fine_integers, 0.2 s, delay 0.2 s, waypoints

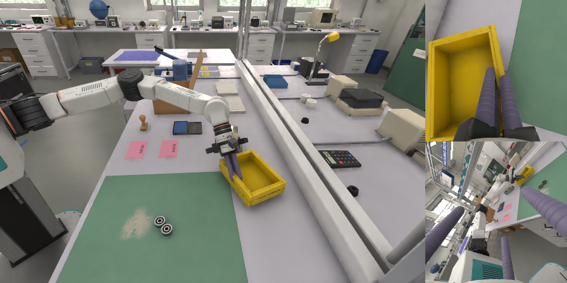R 400 -42 330, 25 97 -7, 96 -26 -12, 116. L 757 598 51, 60 -26 -75, -38 -92 1, 12. Camera 1031 142 576, -52 62 -58, 76 65 2
40048,-4212,33017,-14984,-10188,-12648,11600,75710,59830,5075,27607,-5461,10288,1236

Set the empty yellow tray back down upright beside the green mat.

39995,-4356,33037,-14956,-10186,-12664,11600,75848,59674,4075,27636,-5522,10352,0
